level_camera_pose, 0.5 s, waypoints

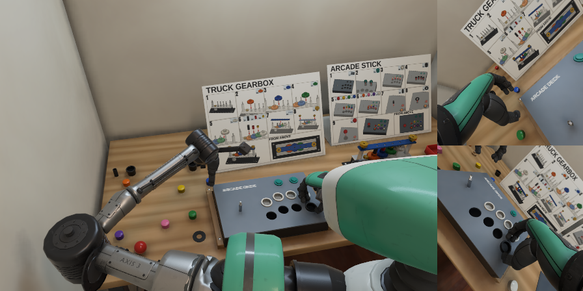R 251 723 618, -1 100 2, -51 -2 86, 33, tips 15 23 124, 24 71 125, 6 70 125, -10 42 57, -22 42 51. L -34 670 690, 0 100 0, -1 0 -100, 48, tips 15 -15 124, 24 -78 126, 6 -78 125, -9 -40 66, -21 -39 60. Base. Camera 789, -1 63 78, 100 2 0
R563681405499600502449498586033t500500500i500500500m500500500r500500500l500500500 L491667422500600500499500400048t500500500i500500500m500500500r500500500l500500500 B500500500

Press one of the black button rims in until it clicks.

R563679405498600504449495586035t500499500i500501500m500502500r500498508l501498507 L491667422500600500500500400047m500499500
